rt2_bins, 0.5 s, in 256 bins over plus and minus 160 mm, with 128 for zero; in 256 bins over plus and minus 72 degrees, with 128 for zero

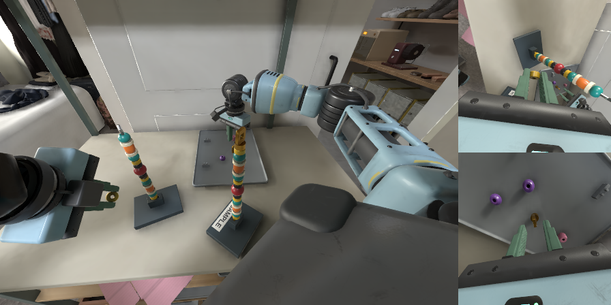R 567 -441 70, 0 0 -100, 99 10 0, 32. L 470 -15 201, 40 -35 -85, 59 -61 52, 19. Base. Head -43 40. Camera 182 -58 464, 56 -52 -65, -68 -73 0

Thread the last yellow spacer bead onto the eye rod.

0 128 128 128 128 128 128 182 155 129 170 104 164 144 223 128 128 128 128 128
